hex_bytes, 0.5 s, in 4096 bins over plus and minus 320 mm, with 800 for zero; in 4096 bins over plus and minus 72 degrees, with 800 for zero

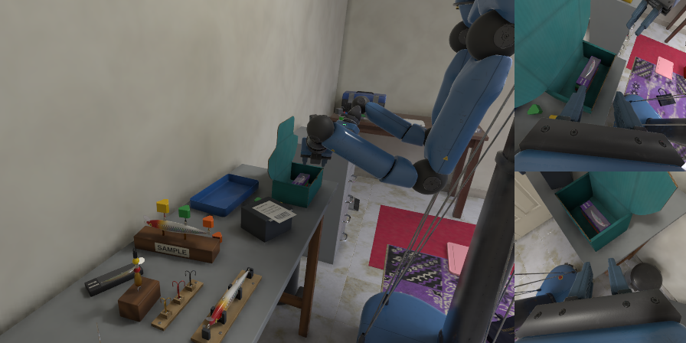R 336 425 1314, -49 77 -40, -64 -1 77, 30. L 208 386 1060, 11 69 72, 99 0 -15, 51. Base. Camera 1402, 1 38 93, 100 -4 0

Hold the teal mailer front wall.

A046FEA5C9657C7641ADC6C659A6C58127FA7F67467FD809802
